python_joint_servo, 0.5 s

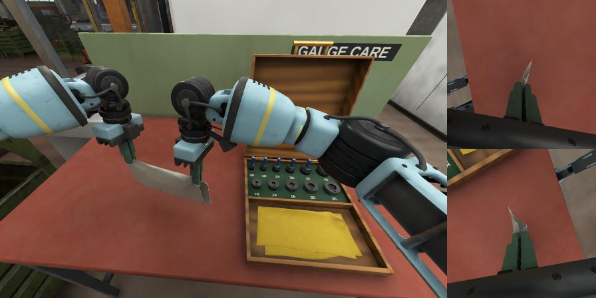R joints 110 1 -79 78 -84 99 7, 449 67 175, -17 6 -98, -93 32 18, 2. L joints 118 42 -91 86 -81 102 -64, 524 274 175, -16 5 -99, 94 -31 -17, 3. Torso joints 446. Base. Head 0 41. Camera 175 -2 517, 75 0 -66, 0 -100 0
right.servo_j([1.921, 0.025, -1.376, 1.368, -1.461, 1.732, 0.127])
right.gripper.move(0.002)
left.servo_j([2.061, 0.741, -1.589, 1.500, -1.417, 1.781, -1.120])
left.gripper.move(0.003)
torso.move(0.446)
base.move(0.000, 0.000, 0.000)
head.move(-0.001, 0.720)

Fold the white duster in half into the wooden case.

right.servo_j([1.921, 0.016, -1.378, 1.356, -1.461, 1.734, 0.124])
right.gripper.move(0.001)
left.servo_j([2.059, 0.745, -1.590, 1.497, -1.419, 1.779, -1.127])
left.gripper.move(0.005)
base.move(-0.009, -0.037, -0.075)
head.move(0.001, 0.720)
